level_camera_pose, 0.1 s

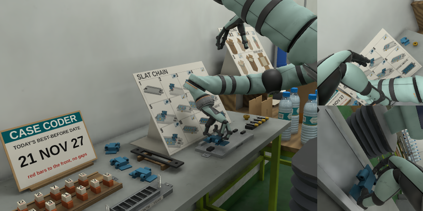R 177 359 890, -17 97 -20, 74 -1 -67, 24, tips 14 14 91, 13 64 91, 5 38 53. L 262 59 1022, 0 100 0, 75 0 -67, 81, tips 13 10 103, 18 -89 104, 3 -90 105. Base. Camera 395, -1 25 97, 100 5 0
R544590472483597480574499433024t500500500i500500500m500500500 L565515506500600500575500433081t500500500i500500500m500500500 B500500500

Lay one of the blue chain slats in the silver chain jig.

R544591473483597481574500433008t501509498i501491498 L566515506500600500574500433081
